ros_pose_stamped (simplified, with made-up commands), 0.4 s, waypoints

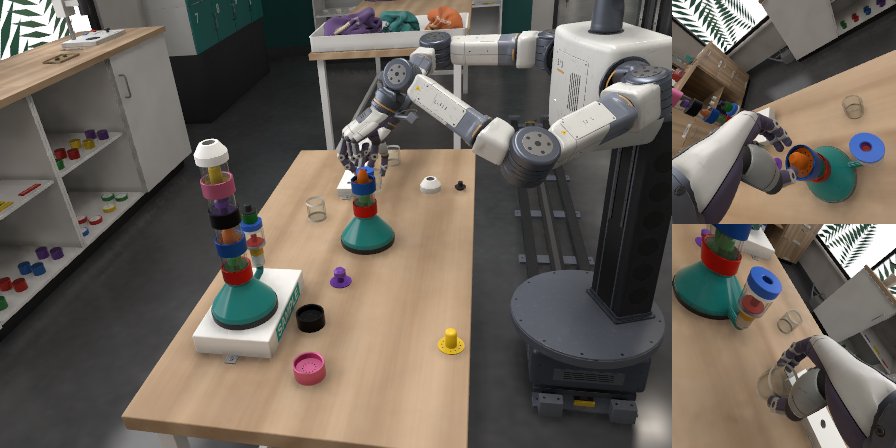R 635 -93 76, 0 0 -100, 96 29 0, 43, tips 15 18 124, 24 75 126, 7 76 126, -10 41 57, -22 41 52. L 695 131 213, 0 0 -100, -100 -3 0, 30, tips 15 -24 124, 24 -69 125, 6 -69 125, -10 -40 66, -21 -39 60. Camera 861 1354 756, -6 -87 -49, -99 13 -10
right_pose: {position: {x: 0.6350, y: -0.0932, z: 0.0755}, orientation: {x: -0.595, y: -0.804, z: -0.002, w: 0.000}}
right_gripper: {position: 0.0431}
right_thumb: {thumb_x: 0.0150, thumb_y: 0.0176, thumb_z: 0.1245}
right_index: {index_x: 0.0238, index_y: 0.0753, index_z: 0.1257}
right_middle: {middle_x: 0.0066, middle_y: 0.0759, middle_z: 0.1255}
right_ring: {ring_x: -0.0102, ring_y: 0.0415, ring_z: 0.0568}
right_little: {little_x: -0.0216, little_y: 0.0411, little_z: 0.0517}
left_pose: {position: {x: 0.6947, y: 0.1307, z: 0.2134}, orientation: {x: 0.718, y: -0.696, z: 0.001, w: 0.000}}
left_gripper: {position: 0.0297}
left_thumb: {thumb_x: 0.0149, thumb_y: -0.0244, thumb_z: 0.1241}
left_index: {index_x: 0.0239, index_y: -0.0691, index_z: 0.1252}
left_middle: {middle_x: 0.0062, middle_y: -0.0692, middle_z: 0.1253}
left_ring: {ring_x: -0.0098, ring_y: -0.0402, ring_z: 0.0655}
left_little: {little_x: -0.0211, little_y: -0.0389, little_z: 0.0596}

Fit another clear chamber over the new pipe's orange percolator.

right_pose: {position: {x: 0.6414, y: -0.0637, z: 0.1649}, orientation: {x: -0.598, y: -0.801, z: -0.002, w: 0.000}}
right_gripper: {position: 0.0285}
right_thumb: {thumb_x: 0.0154, thumb_y: 0.0295, thumb_z: 0.1231}
right_index: {index_x: 0.0233, index_y: 0.0706, index_z: 0.1247}
right_middle: {middle_x: 0.0065, middle_y: 0.0700, middle_z: 0.1239}
right_ring: {ring_x: -0.0105, ring_y: 0.0417, ring_z: 0.0566}
right_little: {little_x: -0.0214, little_y: 0.0416, little_z: 0.0512}
left_pose: {position: {x: 0.7021, y: 0.2028, z: 0.2029}, orientation: {x: 0.739, y: -0.673, z: -0.001, w: -0.001}}
left_gripper: {position: 0.0295}
left_thumb: {thumb_x: 0.0150, thumb_y: -0.0248, thumb_z: 0.1242}
left_index: {index_x: 0.0238, index_y: -0.0687, index_z: 0.1251}
left_middle: {middle_x: 0.0062, middle_y: -0.0684, middle_z: 0.1252}
left_ring: {ring_x: -0.0098, ring_y: -0.0403, ring_z: 0.0658}
left_little: {little_x: -0.0208, little_y: -0.0389, little_z: 0.0591}
